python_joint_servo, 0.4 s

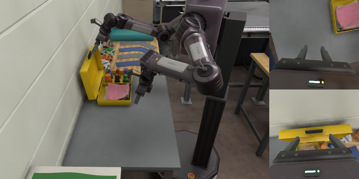R joints 49 -16 -28 65 -28 -80 40, 662 128 325, 52 21 -83, 38 -93 0, 106. L joints 110 122 -132 144 -65 -35 112, 274 345 191, 31 4 -95, 13 -99 0, 47. Torso joints 852. Base. Camera -88 1172 905, 34 -74 -59, -91 -41 -2
right.servo_j([0.852, -0.280, -0.481, 1.139, -0.490, -1.396, 0.701])
right.gripper.move(0.106)
left.servo_j([1.927, 2.132, -2.308, 2.519, -1.137, -0.607, 1.962])
left.gripper.move(0.047)
torso.move(0.852)
base.move(0.000, 0.000, 0.000)

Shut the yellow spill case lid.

right.servo_j([0.879, -0.291, -0.484, 1.096, -0.478, -1.382, 0.695])
left.servo_j([1.926, 2.135, -2.304, 2.522, -1.141, -0.604, 1.962])
